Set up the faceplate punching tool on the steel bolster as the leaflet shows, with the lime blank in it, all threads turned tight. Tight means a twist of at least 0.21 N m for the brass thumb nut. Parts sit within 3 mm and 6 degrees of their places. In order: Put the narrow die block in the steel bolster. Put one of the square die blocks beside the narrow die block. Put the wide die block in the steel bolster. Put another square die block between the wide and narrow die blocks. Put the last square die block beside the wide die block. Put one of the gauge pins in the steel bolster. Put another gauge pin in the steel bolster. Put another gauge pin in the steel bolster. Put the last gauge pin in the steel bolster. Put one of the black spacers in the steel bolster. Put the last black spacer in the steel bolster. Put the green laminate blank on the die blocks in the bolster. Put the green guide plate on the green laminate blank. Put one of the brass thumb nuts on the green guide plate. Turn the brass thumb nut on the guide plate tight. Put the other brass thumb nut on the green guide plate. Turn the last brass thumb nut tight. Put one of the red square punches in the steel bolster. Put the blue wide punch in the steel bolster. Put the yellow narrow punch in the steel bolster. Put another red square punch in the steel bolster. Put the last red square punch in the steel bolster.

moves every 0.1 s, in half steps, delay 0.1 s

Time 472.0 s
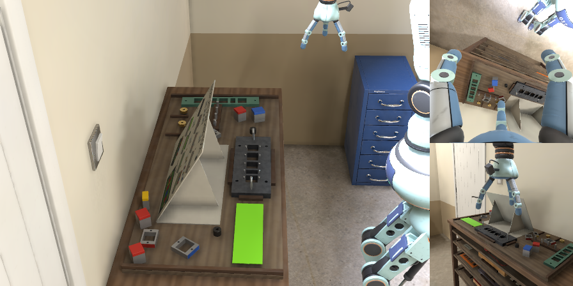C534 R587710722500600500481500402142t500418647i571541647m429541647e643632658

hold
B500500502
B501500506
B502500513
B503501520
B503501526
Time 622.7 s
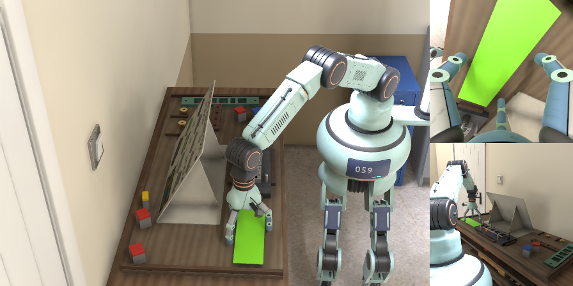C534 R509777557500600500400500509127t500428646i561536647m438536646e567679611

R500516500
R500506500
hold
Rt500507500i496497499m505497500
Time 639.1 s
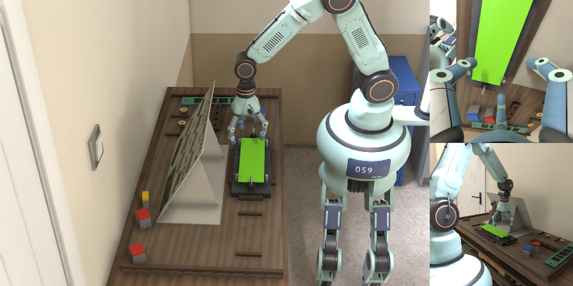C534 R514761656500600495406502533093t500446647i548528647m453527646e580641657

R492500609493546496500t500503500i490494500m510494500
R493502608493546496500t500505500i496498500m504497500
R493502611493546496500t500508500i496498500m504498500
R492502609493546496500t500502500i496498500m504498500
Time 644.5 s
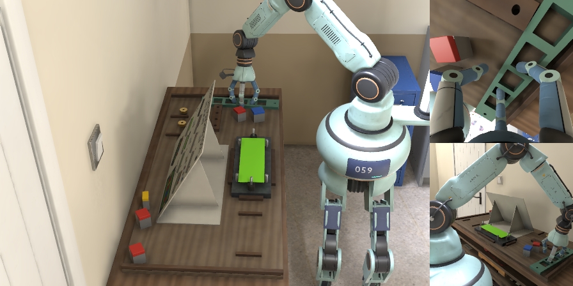C534 R516780739495597475515525596057t500466647i533519647m467517647e565660710

R538502491499506499500m506500500
R536502490499508499500i480496494m508500499
R535502491499506499500
R537502493499506499500i479496493m509500499
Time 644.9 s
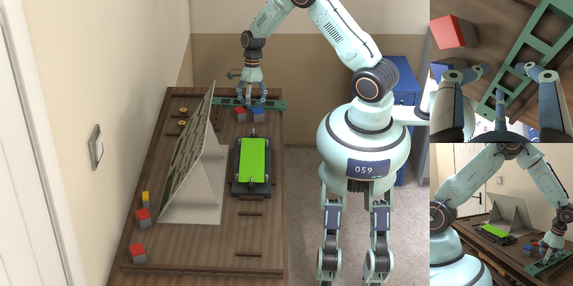C534 R523780737495597475520525595057t500466647i531518647m465517647e568656710

R537502493499506499500m510501499
R534502493500506500500i479496493m511501499
R528502493500506500500m512501499
R521502495m512501499
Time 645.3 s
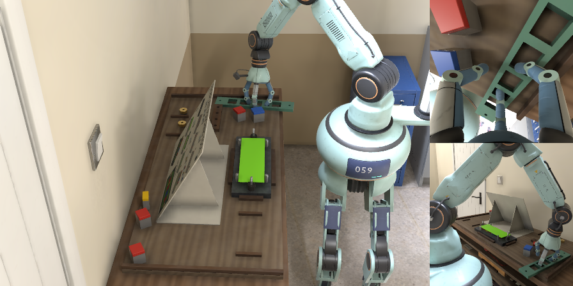C534 R529780736494597476523525594056t500466647i531517647m465517647e571653709

Ri478496493m513501498
hold
Ri477497493m514501498
hold
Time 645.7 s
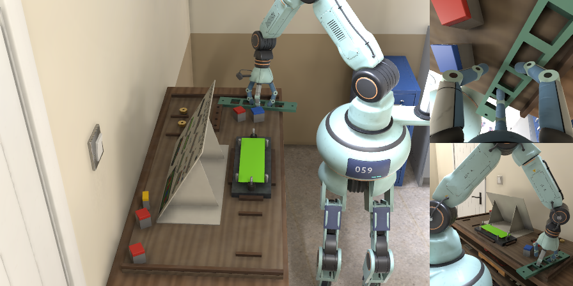C534 R532780735494597475525525594056t500466647i532517647m466517647e572653709

Rt500493500i482500494m509504499
Ri483501494m509505499
Ri484501495
Ri485501495m509505499
Ri486501496m508505499
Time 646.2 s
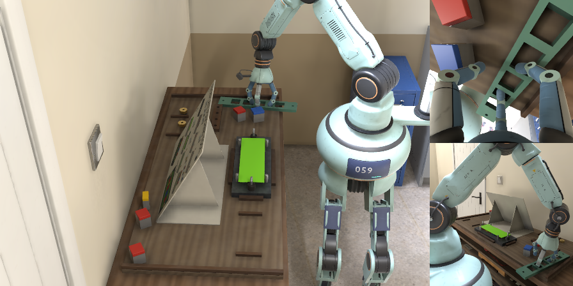C534 R532780735494597475525525593062t500459647i532519646m466518647e572653709

Rm508505499
Ri487501496m508506499
Ri488501496m508506499
Ri489501497
Rm507506499
Ri490501498m507505500
R500498503i491501498m507505500
R500484503
R500470503501496501500t500497500i495501499m504506500
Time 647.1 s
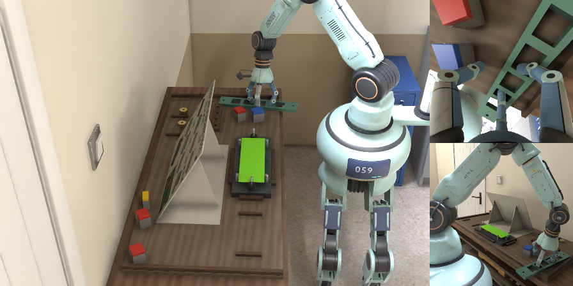C534 R532780735494597475525526593064t500459647i532521646m465521646e572653709

R502470504506474505500i496501499
R500480506510450509500t500498500i504500501m501503500
R497488506513434512500i509500502m495496500
R499496504515430511500i510500502m493495500
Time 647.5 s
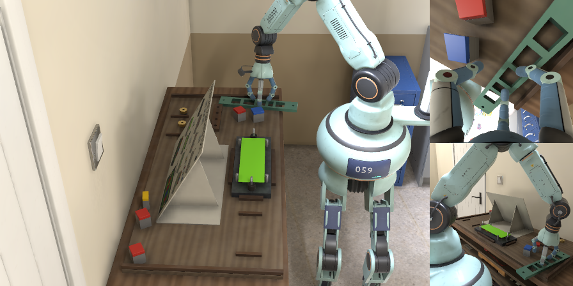C534 R532775736495597478506522597065t500456647i528522645m469527646e575650706

R500498506516430509500i507500501m494495500
R499498507514430508500
R499498507513428507500
R499498507514428505500
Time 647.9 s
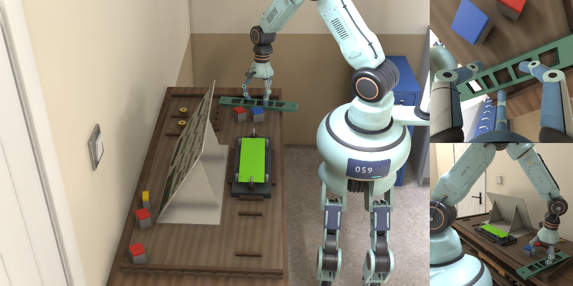C534 R532774737497599487454510588071t500456647i537522647m462522646e575648703

R500498506513428504500
R499500504511428502500
R499502504511434500500
R500506506511444500500
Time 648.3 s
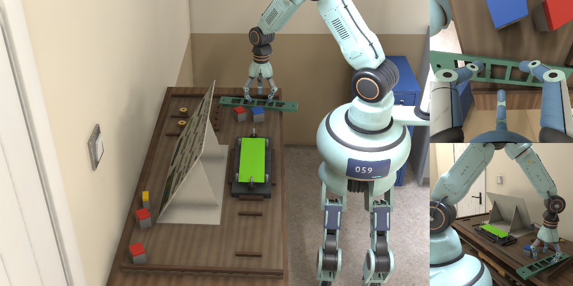C534 R532774739498600494418502557071t500456647i538522647m462522646e575647701

R500512503507460498500
R500514503504478498500
R499510501
R500504500500498500500
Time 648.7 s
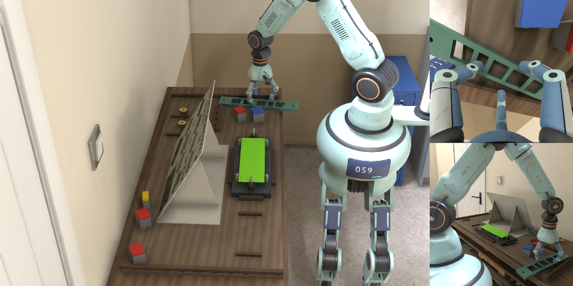C534 R532776740500600500402500522071t500456647i538522647m462522646e573648700

hold
hold
R499508501
R500516503
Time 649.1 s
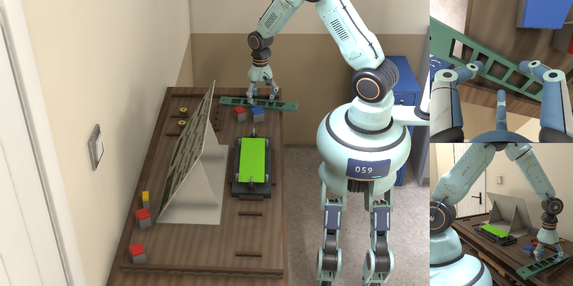C534 R532776740500600500402500521071t500456647i538522647m462522646e573648700

R500518503
R500516500
R500514500
R500514500
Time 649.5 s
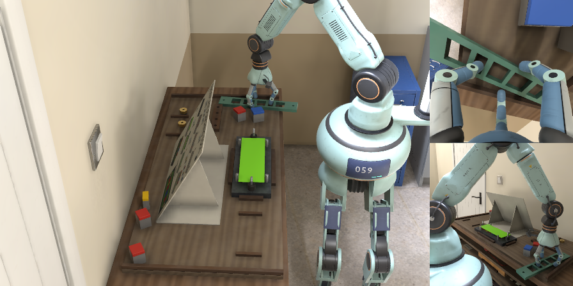C534 R532779741500600500402500521071t500456647i538522647m462522646e571650702

hold
R500502500
hold
Rt500505500i496497500m504498500
R500502500
Rt500502500m504498500
Rt500499500i496497500m499500500
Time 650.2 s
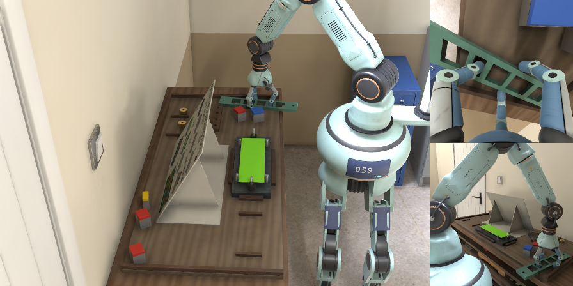C534 R532782740500600500402500521068t500458647i536521647m464521647e570651703

Rt500501500i499500500m501500500
Rt500514497i484491496m516491496
Rt500527492i470483488m531482488
Rt500535486i460477479m540477479
R500502500i461480479
Rt500527488m540483479
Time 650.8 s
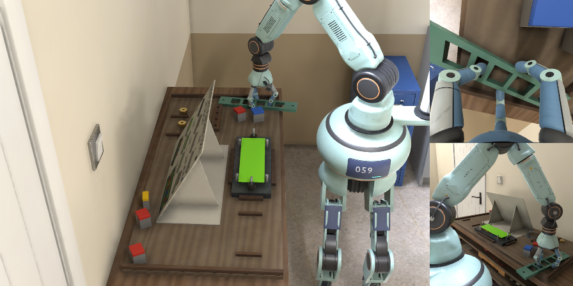C534 R532782740500600500402500521056t500465646i534515646m466515646e570651703

R500502500500500500500t500521491i460485479m541485479
Rt500519492i459486479m542486479
R503502500
R506504500
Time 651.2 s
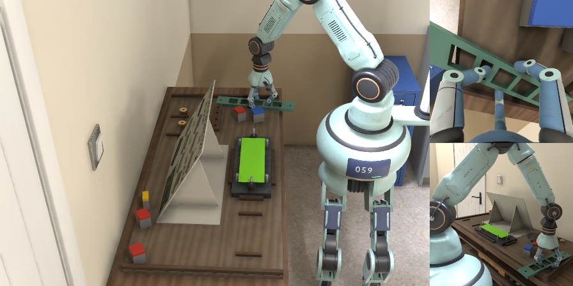C534 R532782740499600500402499521051t500472644i533514645m466514645e571651703

R507504498t500518492i459488480m542487479
R510506498m541488480
R511506497
R513508498t500515493i459487480
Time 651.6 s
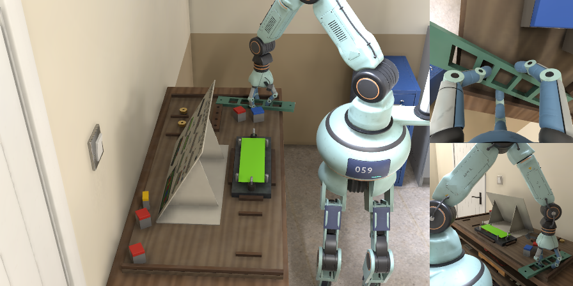C534 R533782740498600500402498521051t500473644i533516645m467516645e571650703

R514508497t500514494i459487480m542487480
R514510497t500513494
R514510497t500512495
Rt500511495i458486480m542486480
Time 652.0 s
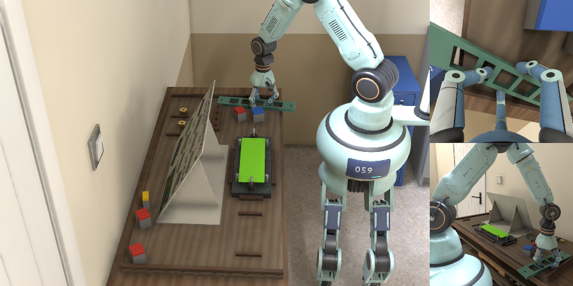C534 R534782740498600500402498521051t500475643i534518645m467518645e572650703

hold
Rt500510496i458486480m542487480
Rt500509496m543487479
Ri457487479
hold
R507506498t500508497m543488479
R507502498i457488479
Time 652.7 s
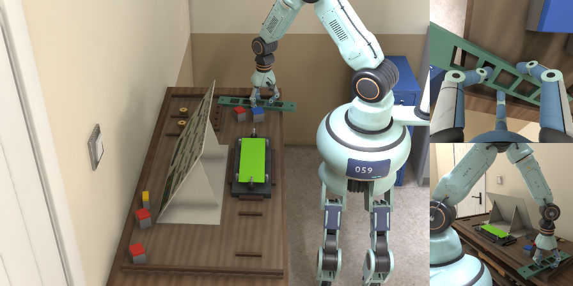C534 R534782740498600500402498521051t500475643i533518645m467519645e572650702

R506496497t500507497
R504490498t500507497i456489479m544489479
R501482499t500507497
R500476500t500506497m544489478
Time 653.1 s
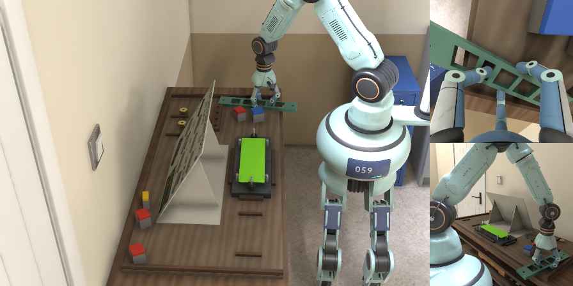C534 R535781740500600500402500521052t500475643i533518645m467518646e572650702

R501462496t500505498i455489477m545489477
R504446490500504500500m546489476
R510434466501514501500t500504499m545489477
R520440431501524501500i455490478m545490477
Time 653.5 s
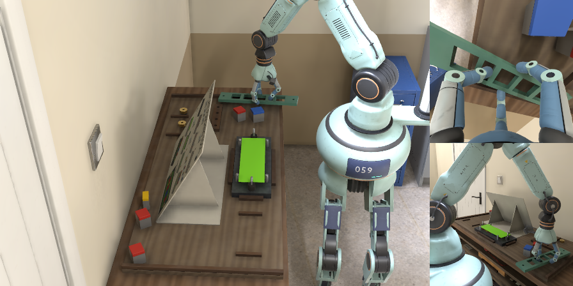C534 R536773738500600500403500524052t500474643i533518646m467519646e576646699

R526452410500532503500t500504499i455490477
R524460403499536501500
R517464402499536501500
R510470401500538500500
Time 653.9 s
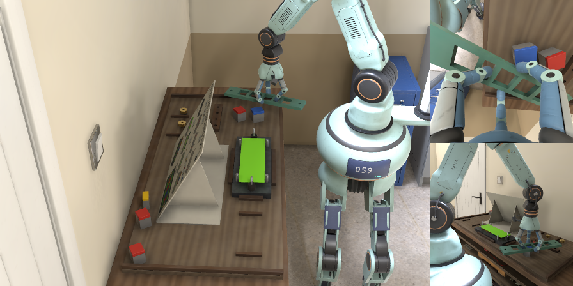C534 R541764719500600501411500547052t500474644i533518645m467518646e586638685

R501474398500540500500
R494478394499540501500
R484482396499538501500
R477486398499538501500
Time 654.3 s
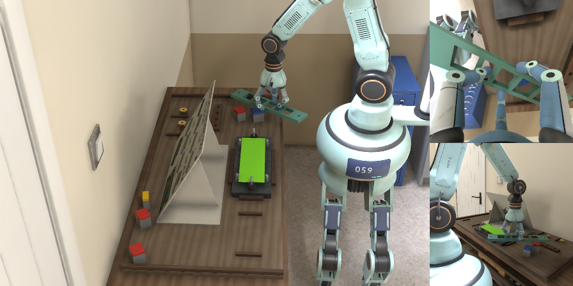C534 R541760696501600501429500570052t500474644i533518646m467518646e593634672

R469490398499540501500
R466492398499540501500
R465494397500540503500t500503499
R465494400500538503500
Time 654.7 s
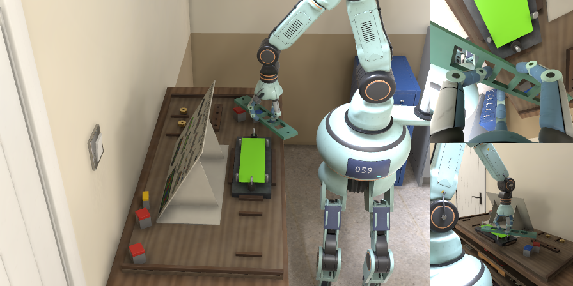C534 R535759677501600501449499586052t500474644i533518646m467518646e594634664

R465494400499538501500
R463494401499538501500
R463494401500538503500
R463494401500538503500
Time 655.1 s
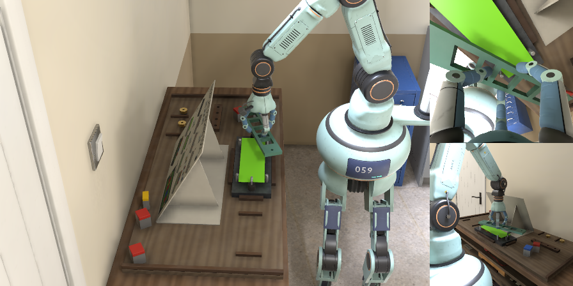C534 R527759653501600502480499598052t500474644i533518646m467518646e590636657

R468496411499536501500
R474500425499530501500
R481504447499520501500i454490477
R489508468501512501500
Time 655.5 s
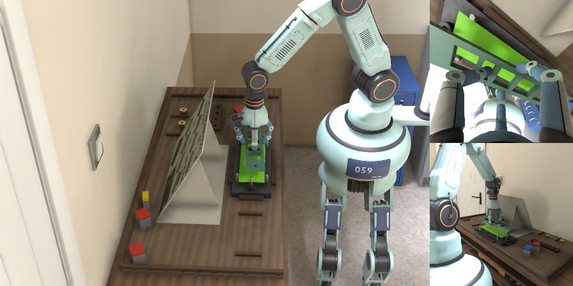C534 R520760635500600501504499600052t500474644i533518646m467518646e585640650

R494508486501506501500i455490477
R498502496
hold
hold
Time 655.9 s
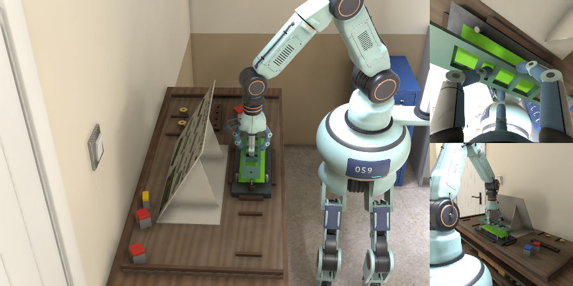C534 R519762632500600502508498600052t500474644i533518646m467518646e582642648

hold
hold
Rt500503499
R501492501
hold
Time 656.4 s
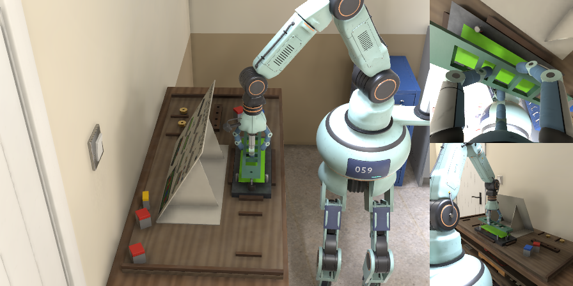C534 R519762632500600501508499600052t500474644i533518646m467518646e582642648

hold
hold
R503498506501500499500
R505502510503502497500
R503504508
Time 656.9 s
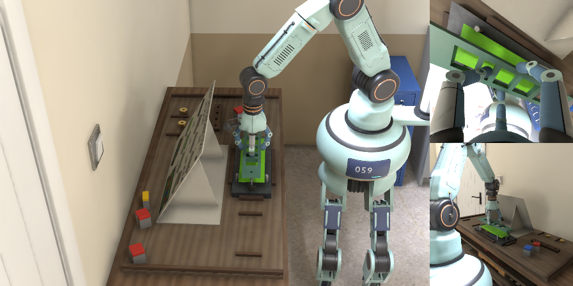C534 R519763632500600501508499600052t500474644i533518646m467518646e582642648

R503502503
R501500501
R500500500t500502500
R500500500
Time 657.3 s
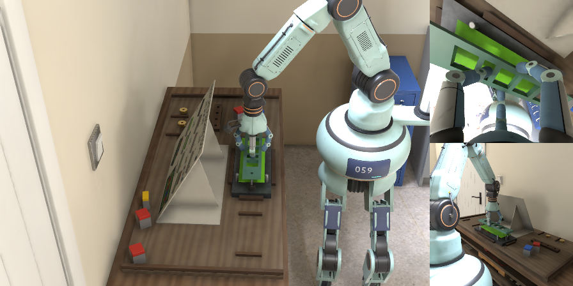C534 R520765633501600502509498600052t500474644i533518646m467518646e581643648

R500502500
Rt500503499
hold
hold
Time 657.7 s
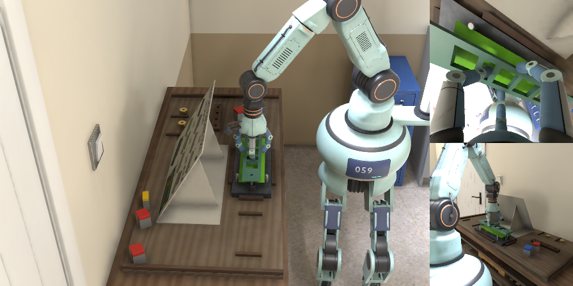C534 R520766633501600502509498600052t500473645i533518646m467518646e580643647

R501502501
R501510501
R501514501
R500514500
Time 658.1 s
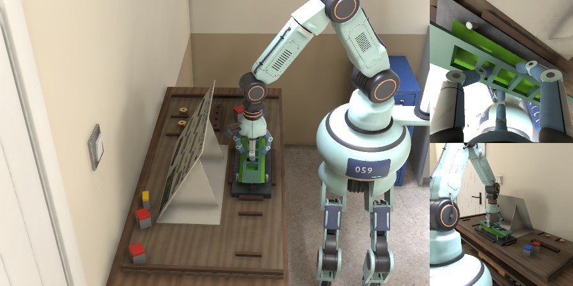C534 R520768633501600502509498600052t500474644i533518645m467518646e579644647

R500510500
R501508501t500502499
R501504501
R501502501
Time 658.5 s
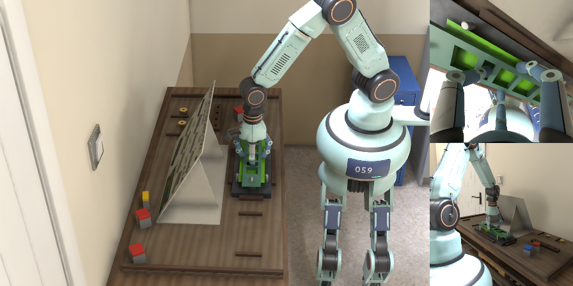C534 R520772633501600502509498600052t500473644i533518645m467518646e577645646

R501500501
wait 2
R502506504500500500500t500501500i474493491m526493491
R502504507t500501500i499500500m501500500
R502502510t500498500i502502501m498502501
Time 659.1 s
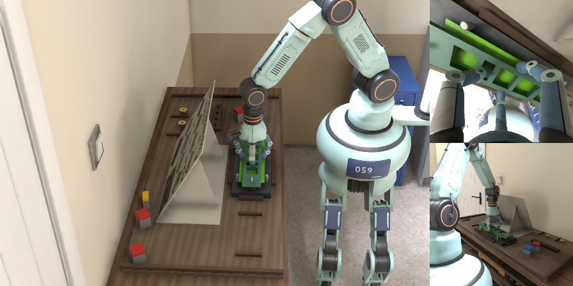C534 R520772633501600502509498600052t500473644i534517645m466518645e577646646

R502502513t500497500i503504501m497504501
R502500513t500490500i505506500m495506500
R502500513t500488501i505506500m495506500
R500500511t500489501i503503500m498503500
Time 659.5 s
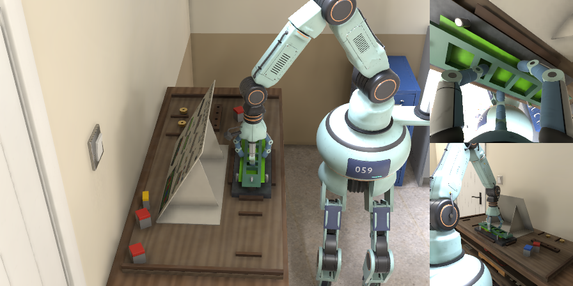C534 R520772635501600502509498600063t500465645i537520646m463520646e577645647

R500498508t500491501i498500501m502499501
Rt500498500
Rt500502500
R500500500
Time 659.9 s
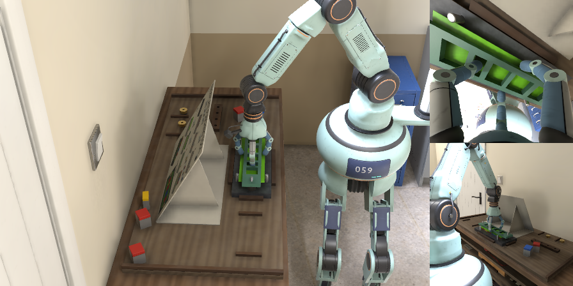C534 R520772637501600502509498600074t500454646i539522647m462522647e577645648

hold
hold
R500480500
R499460504500496500500
R494446519500486500500
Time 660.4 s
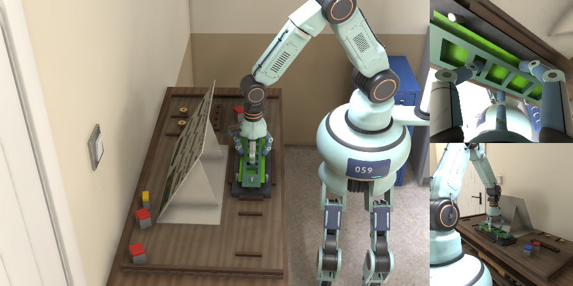C534 R520770637501600502509498600070t500457646i538522647m463521647e578644648

R485446540500472500500t500505501i495497500m506497500
R475472569499452499500t500512501i489494500m511494500
R467502589499436499500t500512500i489494500m511494500
R462516598500428500500t500504499i495497499m505497499
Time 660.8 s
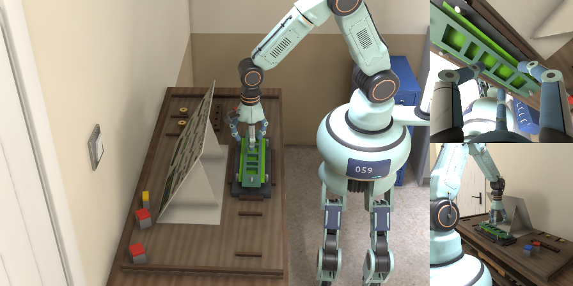C534 R517760646501600501487499599060t500462647i533519647m468519647e582641653

R462518601500428500500t500514495i482489493m518489493
R465520601501428499500t500506498i493496497m507496497
R463520599501428501500t500515496i483490493m517490493
R463520599501426501500t500496502i507504503m493505503
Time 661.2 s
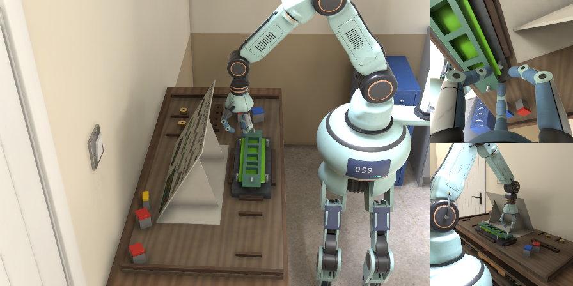C534 R509764667501600501438500579028t500475644i518511643m482510643e573644662

R463518599500426500500t500494503m491505504
R462518598500428500500
R457520597501428501500
R446518591501432501500
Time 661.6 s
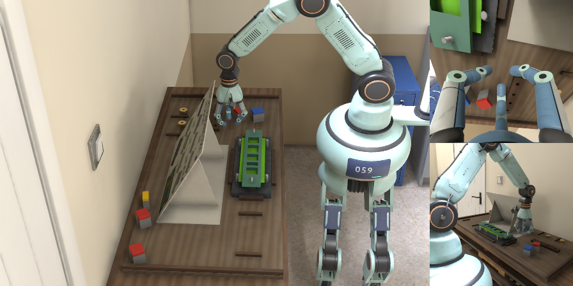C534 R501768689501600500406501535039t500472646i524514646m477513646e564649672

R434516578501440501500
R419512559501452501500
R405510538501464501500
R399506515501480501500
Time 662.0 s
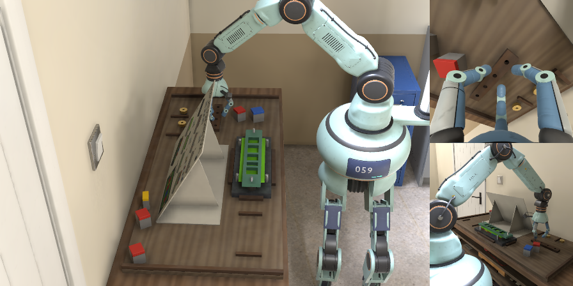C534 R486772706500600500400500491042t500471647i525514646m475514647e554660682

R397502497
R409504490
R425508490
R450512495
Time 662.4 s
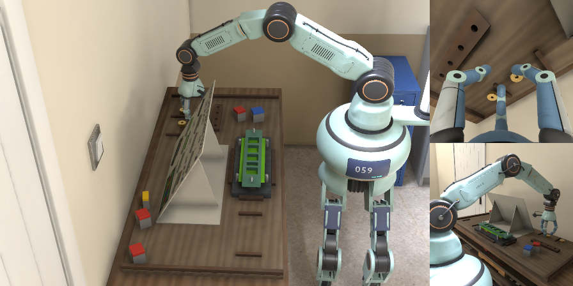C534 R465773707501600500402501482042t500471647i525514646m475514647e542677685

R472516496
R489510498
hold
hold
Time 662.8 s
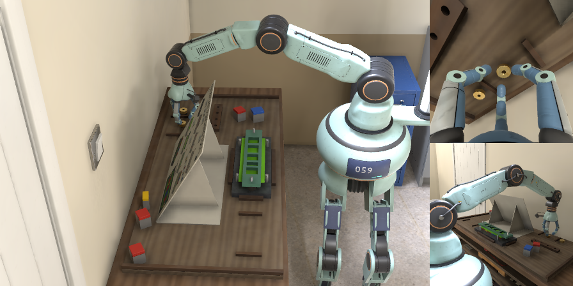C534 R458776707500600500402500482042t500471647i525515646m475514647e538686686

R497510494499498501500
R494520492
R496524496
R499522499
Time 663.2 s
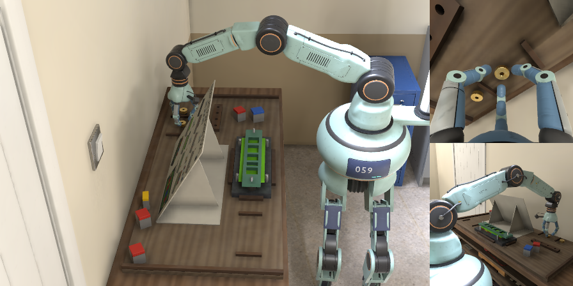C534 R457778706500600500402499481042t500471647i525515646m475514647e537687686

R500514500
hold
R500500500
Rt500506500i497498501m505498500
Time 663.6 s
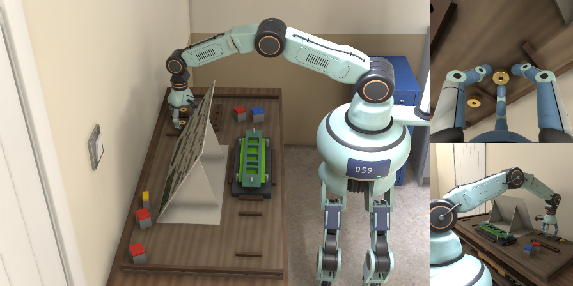C534 R457781706500600500402500481042t500471647i525515646m475514647e536688686

hold
Rt500506500i496498500m505497500
Rt500506500i495497500m505497500
Rt500505500i495497500m504497500
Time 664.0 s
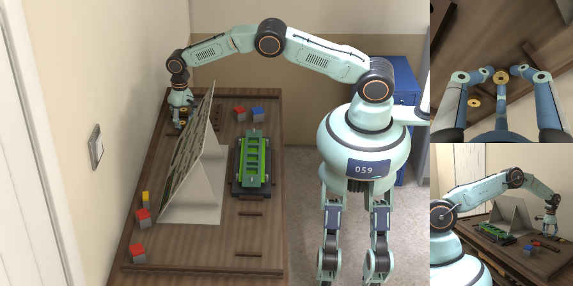C534 R457781706500600500402499481033t500477647i523513647m479512647e536688686

Rt500503500i495497500m502499500
Rt500500499i495497500m500500499
Rt500505498i495497498m505497498
Rt500511495i489494494m513492494
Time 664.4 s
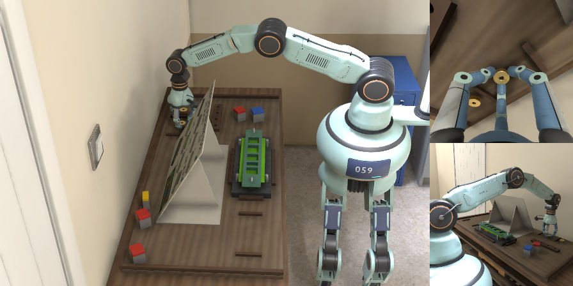C534 R457781706500600500402499481026t500479647i518510647m481511647e536688686

Rt500514494i486492492m517490492
hold
Rm515491493
hold
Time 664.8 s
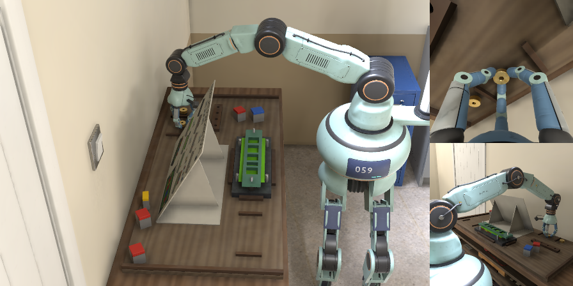C534 R457781706500600500402499481023t500481646i517510646m483511646e536688686

hold
R506484497
R517468494500498500500
R546462485500494500500m514490492
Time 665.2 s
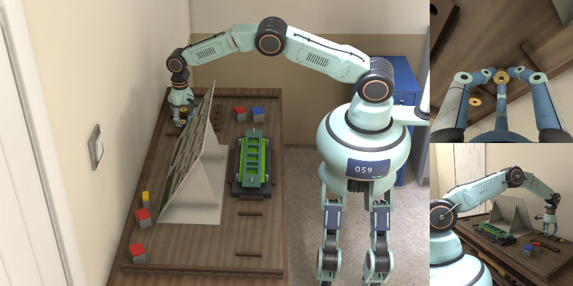C534 R458779705499600500402499481023t500481646i517510646m483511647e537687686

R574464476500490500500t500513494i487491492m515489491
R589464468500488500500t500515493i485490491m517488490
R595466465500488497500t500517493i483489490m519487489
R595468465500488497500t500517492i482488489m520487488
